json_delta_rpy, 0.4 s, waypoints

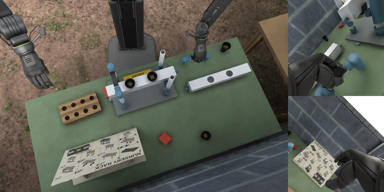R 552 -278 479, 24 9 -97, 91 33 26, 52, tips 13 7 105, 18 71 105, 3 71 106, -11 72 102, -23 74 92. L 319 400 76, 0 0 -100, -100 -3 0, 17, tips 14 -23 105, 17 -53 105, 4 -53 105, -11 -52 102, -24 -51 92. Base. Camera 827 71 1215, -25 1 -97, 5 100 0

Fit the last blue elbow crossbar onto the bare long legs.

{"right": {"position": {"x": 0.3, "y": 0.5, "z": 0.0}, "rotation": {"roll": -0.4, "pitch": 0.3, "yaw": 0.7}, "thumb": {"thumb_x": 0.1, "thumb_y": 0.1, "thumb_z": 0.0}, "index": {"index_x": 0.0, "index_y": 0.2, "index_z": 0.0}, "middle": {"middle_x": 0.0, "middle_y": -0.4, "middle_z": 0.0}, "little": {"little_x": -0.1, "little_y": -0.1, "little_z": 0.0}}, "left": {"position": {"x": 51.0, "y": -43.7, "z": 87.8}, "rotation": {"roll": 0.0, "pitch": 0.1, "yaw": -8.3}, "grip": 0.02, "thumb": {"thumb_x": 0.5, "thumb_y": -22.0, "thumb_z": -8.0}, "index": {"index_x": -0.2, "index_y": 13.9, "index_z": -5.0}, "middle": {"middle_x": 0.0, "middle_y": 8.1, "middle_z": -3.1}, "ring": {"ring_x": 0.0, "ring_y": 2.0, "ring_z": -0.7}, "little": {"little_x": 0.6, "little_y": 1.4, "little_z": 0.0}}, "base": {"forward": 0.1, "left": 0.2, "turn_left": 0.0}}
